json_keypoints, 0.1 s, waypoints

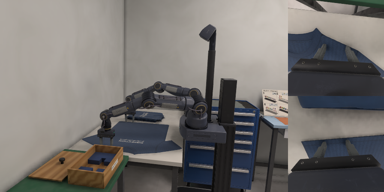R 667 -321 17, 0 0 -100, -100 0 0, 61. L 669 312 16, 0 0 -100, 100 0 0, 61. Base. Camera 164 1645 614, 18 -97 -17, -98 -19 2
{"right": {"points": [667.9, -321.3, 136.7, 708.0, -321.5, 16.6, 627.0, -321.4, 16.8]}, "left": {"points": [669.6, 312.4, 136.2, 709.6, 312.4, 16.0, 628.6, 312.3, 16.4]}, "base": [0.0, 0.0, 0.000]}

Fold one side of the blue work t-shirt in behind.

{"right": {"points": [667.6, -321.6, 135.9, 708.1, -322.0, 15.9, 627.1, -321.2, 16.0]}, "left": {"points": [669.5, 312.7, 135.3, 709.6, 313.1, 15.1, 628.6, 312.3, 15.5]}, "base": [0.7, -0.7, 0.000]}
